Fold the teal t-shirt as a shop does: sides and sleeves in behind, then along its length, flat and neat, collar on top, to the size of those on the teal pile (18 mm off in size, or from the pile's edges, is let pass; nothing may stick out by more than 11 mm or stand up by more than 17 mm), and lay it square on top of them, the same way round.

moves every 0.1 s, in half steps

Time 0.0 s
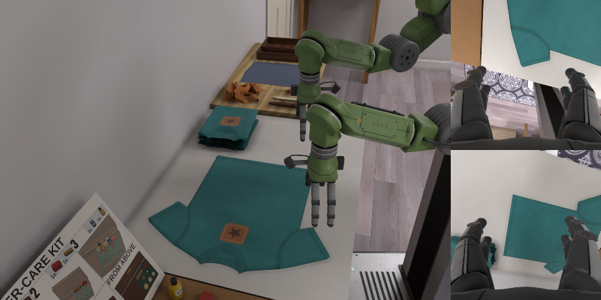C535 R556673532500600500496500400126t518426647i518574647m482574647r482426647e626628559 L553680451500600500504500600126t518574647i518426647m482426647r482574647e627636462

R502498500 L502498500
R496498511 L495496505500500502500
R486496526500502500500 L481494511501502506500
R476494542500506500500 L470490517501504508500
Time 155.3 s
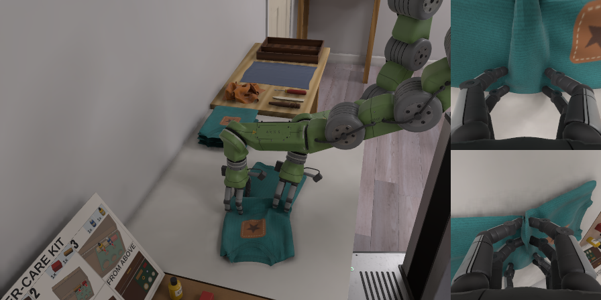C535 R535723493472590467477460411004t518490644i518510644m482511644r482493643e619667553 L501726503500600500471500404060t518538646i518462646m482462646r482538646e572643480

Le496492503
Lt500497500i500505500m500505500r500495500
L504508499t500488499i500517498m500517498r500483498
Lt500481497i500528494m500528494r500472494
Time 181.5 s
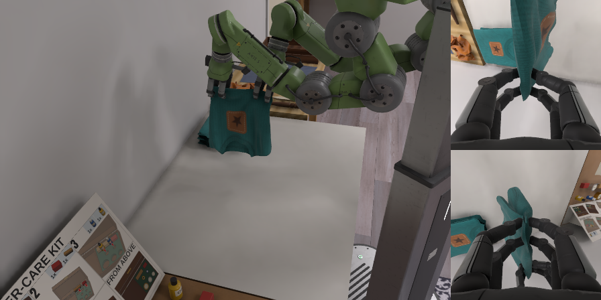C535 R523653543470591470476463410004t518490644i518510644m482511644r482493643e606639560 L488653553488594532469527409003t518510643i518491644m482490644r482510643e557632506

R502498488 L502498484 B502500492
R502498490498498502500 L502498484500498500500 B501501493
R502498490498498502500 L502498488 B501501494
R502498490500498500500 L502498490500498500500 B501500495
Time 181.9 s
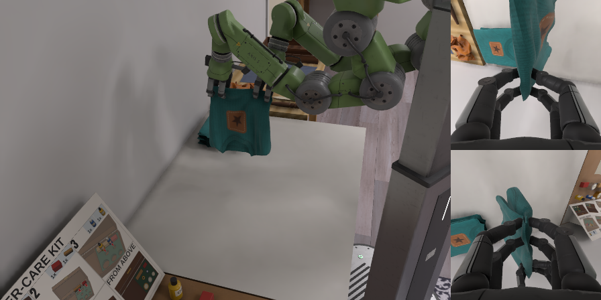C535 R522653543469590470476462411004t518490644i518510644m482511644r482493643e606639560 L488653553489594532469527409003t518510643i518491644m482490644r482510643e557632507

R503498491 L502498490 B501500496
R504498497500498500500 L503498493500498502500 B500500497
R504498497 L503498495 B500500498
hold
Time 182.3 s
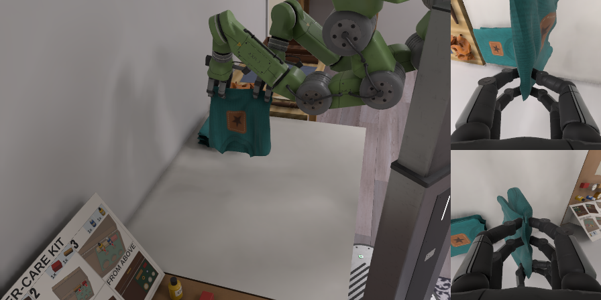C535 R523653543470590470476462410004t518490644i518510644m482511644r482493643e606639560 L489653553488594532469527409003t518510643i518491644m482490644r482510643e558633508

hold
hold
hold
hold
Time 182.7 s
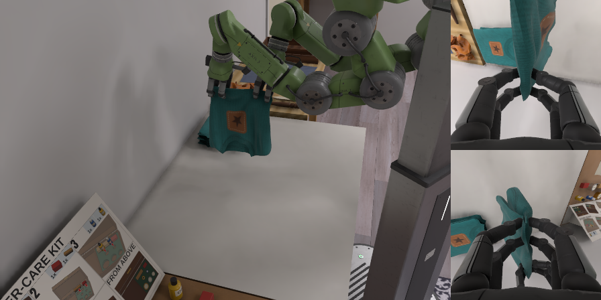C535 R523653543470590470476462410004t518490644i518510644m482511644r482493643e606639560 L489653553488594532469527409003t518510643i518491644m482490644r482510643e558633508

hold
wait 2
R500498500 L500498500
R496498503 L496498503
R493498507 L493498505e485504506
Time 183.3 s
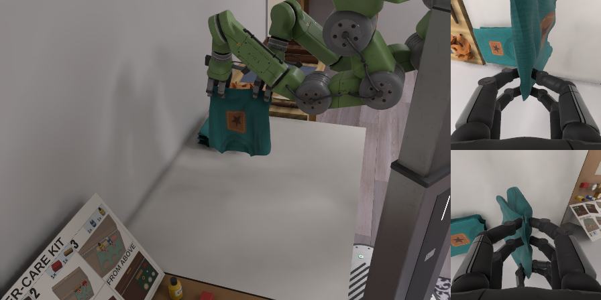C535 R522653543470590470476462410004t518490644i518510644m482511644r482493643e606639560 L488653553488594532469527409003t518510643i518491644m482490644r482510643e557633508

R489498508e492498503 L489498508e479506509
R485498508 L487498510500500498500
R485496510500498498500 L485498510
R484498513 L484498513
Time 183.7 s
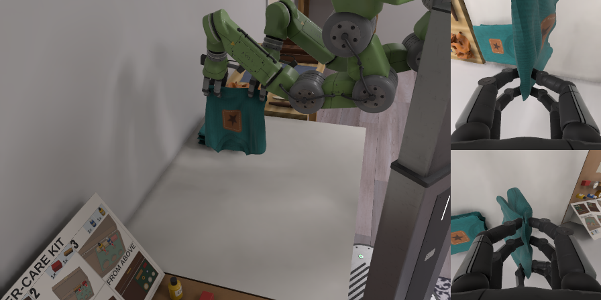C535 R518653545471591470477462410004t518490644i518510644m482511644r482493643e603637561 L484653555489594532470527409003t518510643i518491644m482490644r482510643e553633510

R482498515 L482498513500500500500
R480498517500500500500 L482498515
R480498517 L480498517500500500500
R480498517500500498500 L478498517500500498500
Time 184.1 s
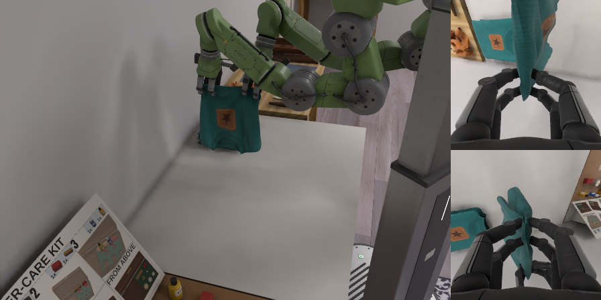C535 R513653549472591469477463410004t518490644i518510644m482511644r482493643e598634562 L480653559490594532470527409003t518510643i518491644m482490644r482510643e548632512

R479498519 L479498519
R479498521 L479498521500500500500
R479498521500500500500 L481498521500500500500
R479498521 L481498521
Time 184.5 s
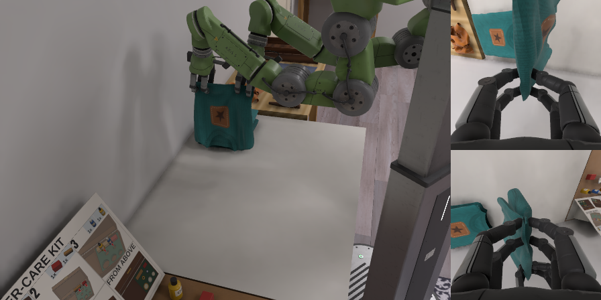C535 R508653554473591469477463410004t518490644i518510644m482511644r482493643e594631565 L474653563491595531470527409003t518510643i518491644m482490644r482510643e542630516

R481498521 L481498521498500500500
R481500523502500500500 L481500523
R484500525 L484502525
R486502524502500500500 L484502525500500502500
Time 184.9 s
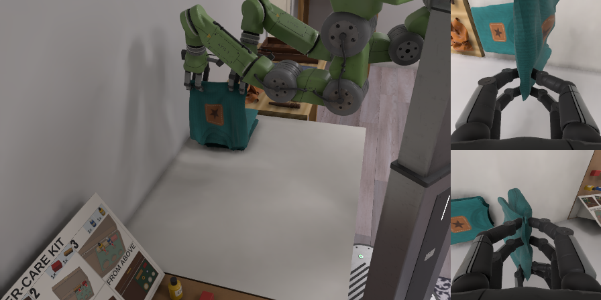C535 R503654559474592470477464410004t518490644i518510644m482511644r482493643e590627567 L469654569492595530470526408003t518510643i518491644m482490644r482510643e537629519

R486504524 L485502522498498502500
R487504522502500502500 L487502522
R489504522 L489502522
R489502520 L491502520
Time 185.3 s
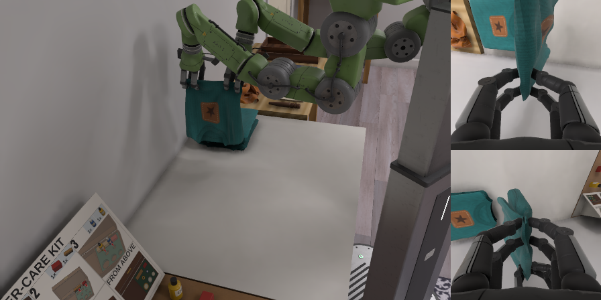C535 R499655564474592471477465409004t518490644i518510644m482511644r482493643e587625570 L465655574491595529471525408003t518510643i518491644m482490644r482510643e533628523

R491502518502502500500 L491502518498500502500
R494502515 L492502515
R496502515 L496502515
R498502510 L498500510
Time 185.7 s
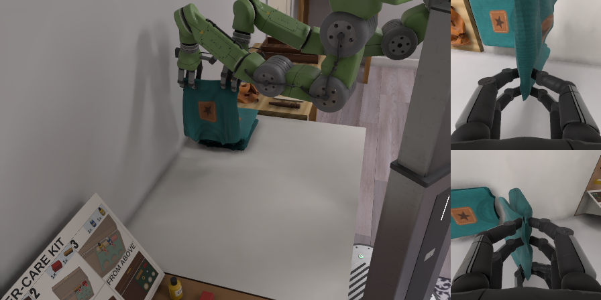C535 R497656568474592472476466409004t518490644i518510644m482511644r482493643e585623571 L463656578490596528471524407003t518510643i518491644m482490644r482510643e531627525

R499500508 L499498508
hold
hold
R504498499
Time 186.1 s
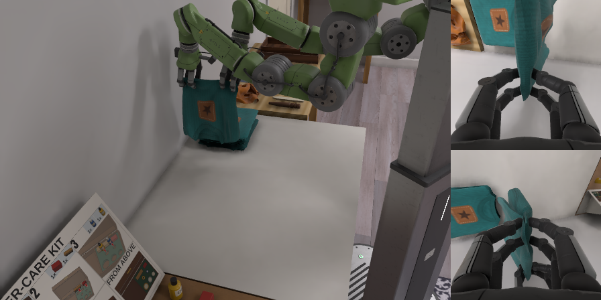C535 R496656569474592472476466409004t518490644i518510644m482511644r482493643e585622572 L462656579490595528471524408003t518510643i518491644m482490644r482510643e530627526

hold
hold
hold
R504498501 L504498501
